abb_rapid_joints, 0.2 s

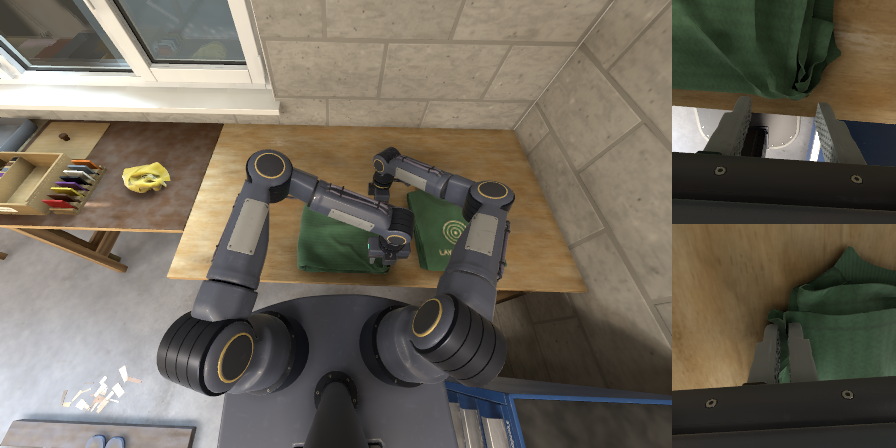R joints 32 87 59 70 -87 79 -48, 551 -185 781, -12 1 -99, -99 7 12, 7. L joints -14 90 54 95 -86 74 102, 305 -161 853, 0 1 -100, -7 -100 -1, 55. Torso joints 583. Base. Head -2 61. Camera 39 -4 1579, 48 -2 -88, -4 -100 0
T_ROB_R: MoveAbsJ [32.3,86.8,58.6,70.0,-87.5,79.1,-47.6], vmax, fine, tool0;
T_ROB_R: g_MoveTo 7.5;
T_ROB_L: MoveAbsJ [-13.9,89.6,54.5,94.9,-86.1,74.0,102.4], vmax, fine, tool0;
T_ROB_L: g_MoveTo 54.7;
Set_torso [583.2];
Set_base [0.0,0.0,0.0];
Set_head [-2.4,60.9];

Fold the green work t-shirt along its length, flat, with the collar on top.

T_ROB_R: MoveAbsJ [32.5,86.6,58.6,70.6,-87.4,79.1,-47.2], vmax, fine, tool0;
T_ROB_R: g_MoveTo 6.6;
Set_head [-2.5,60.9];
